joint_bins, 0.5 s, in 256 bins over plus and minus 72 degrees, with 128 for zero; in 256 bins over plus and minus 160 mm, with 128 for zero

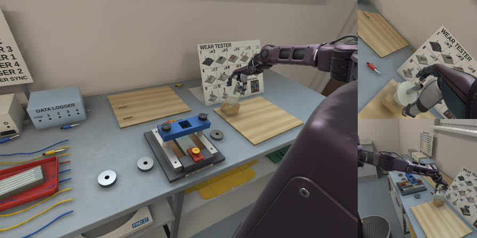R joints 90 55 -112 54 112 -36 -14, 614 -421 143, -1 0 -100, 100 9 -1, 70, tips 12 -2 104, 20 81 105, 5 80 105, -8 34 55, -18 33 50. Torso joints 715. Base. Camera 82 154 514, 69 -39 -61, -44 -90 7

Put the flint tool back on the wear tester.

127 128 127 128 127 130 132 223 128 128 128 128 128 128 128 128 128 128 128 128 128 128 128 128 128 128 128
